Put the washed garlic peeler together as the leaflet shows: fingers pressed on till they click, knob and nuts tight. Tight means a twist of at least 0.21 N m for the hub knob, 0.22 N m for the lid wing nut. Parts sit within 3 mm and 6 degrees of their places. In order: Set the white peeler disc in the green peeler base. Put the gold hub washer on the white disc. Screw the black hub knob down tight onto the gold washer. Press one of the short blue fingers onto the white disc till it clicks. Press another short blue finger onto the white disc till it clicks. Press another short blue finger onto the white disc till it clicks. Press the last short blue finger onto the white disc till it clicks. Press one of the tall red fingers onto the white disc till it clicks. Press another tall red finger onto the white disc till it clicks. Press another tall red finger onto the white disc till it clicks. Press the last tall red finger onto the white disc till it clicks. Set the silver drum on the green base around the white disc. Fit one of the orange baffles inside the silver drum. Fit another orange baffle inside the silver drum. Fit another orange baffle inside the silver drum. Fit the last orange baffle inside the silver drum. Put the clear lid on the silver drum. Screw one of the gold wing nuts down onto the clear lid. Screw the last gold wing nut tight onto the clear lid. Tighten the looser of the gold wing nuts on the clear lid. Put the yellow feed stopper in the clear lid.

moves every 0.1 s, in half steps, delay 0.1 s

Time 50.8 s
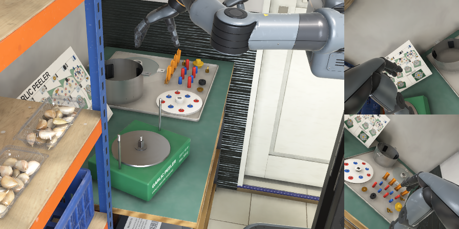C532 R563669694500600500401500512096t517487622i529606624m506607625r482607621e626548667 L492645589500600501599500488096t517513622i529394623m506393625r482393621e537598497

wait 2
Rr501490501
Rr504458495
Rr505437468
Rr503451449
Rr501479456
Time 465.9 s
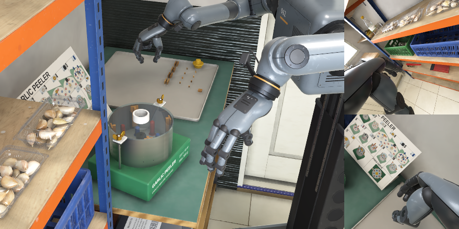C532 R483682634499600500400499500032t517522623i526571625m506571625r487540567e584646683 L533640441500600501577500564096t517513622i529394623m506393625r482393621e640579452

R523522618502530498500
R530524615502530498500
R538526613502530500500e563502493
R548528609502530500500e563502491
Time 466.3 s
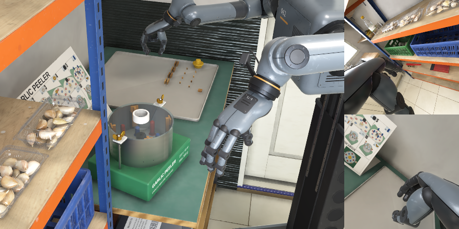C532 R487687661500600499403500522032t517522623i526571625m506571625r487540567e598646683 L533640440500600501577500564096t517513622i529394623m506393625r482393621e640579452

R552530606500530500500e560506487
R560532601500530500500
R567532597502530498500
R572534592502530498500
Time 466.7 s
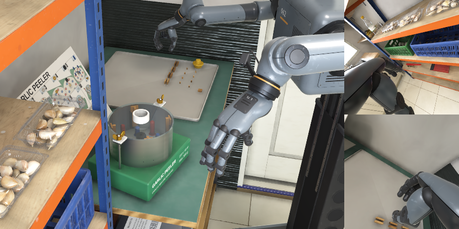C532 R501694687499600500411500547032t517522623i526571625m506571625r487540567e616648679 L533640441500600501577500564096t517513622i529394623m506393625r482393621e640579452

R575534588500530500500
R579534587500530500500
R582534584500528500500e549500474
R583536580500528500500e542498477
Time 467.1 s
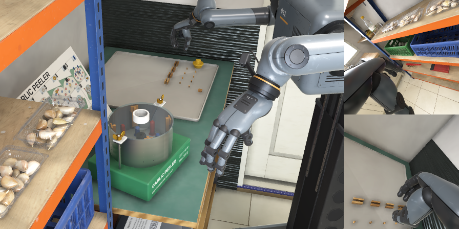C532 R516701705499600500423500563032t517522623i526571625m506571625r487540567e625650674 L533640440500600501577500564096t517513622i529394623m506393625r482393621e640579452

R581536577502528498500
R565534559502522498500
R539534535500512500500
R517528516500506500500
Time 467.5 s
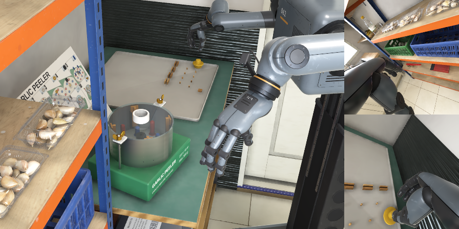C532 R533708721500600500436500577032t517522623i526571625m506571625r487540567e633650669 L533640441500600501577500564096t517513622i529394623m506393625r482393621e640579452

R505516503
R500506500
hold
hold
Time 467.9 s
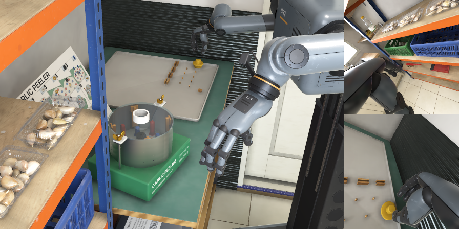C532 R535713723500600500438500579032t517522623i526571625m506571625r487540567e633652668 L533640440500600501577500564096t517513622i529394623m506393625r482393621e640579452

R500502500
R498516502
R498532502
R498542502
R498544502
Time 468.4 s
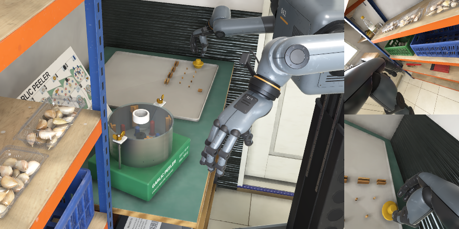C532 R535717723500600500438500579032t517522623i526571625m506571625r487540567e631654667 L533640440500600501577500564096t517513622i529394623m506393625r482393621e640579452

R500538502
R502530500
R500516500
hold
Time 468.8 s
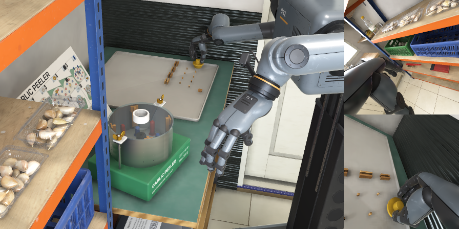C532 R535725723500600500438500579032t517522623i526571625m506571625r487540567e630657665 L533640441500600501577500564096t517513622i529394623m506393625r482393621e640579452

R500500500
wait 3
Rt500505500i499494500m500494500
hold
Ri499493500m500494500
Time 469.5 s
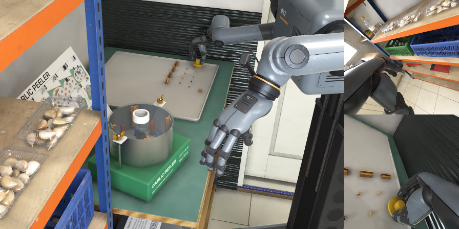C532 R534725723500600500438500579030t517523623i526570625m506570625r487540567e629658665 L533640441500600501577500564096t517513622i529394623m506393625r482393621e640579452

Rt500504500i499493499m500494499
Ri499493499m500494499
Rt500504500i499494500m500495500
Rt500499500i500496500m500501500
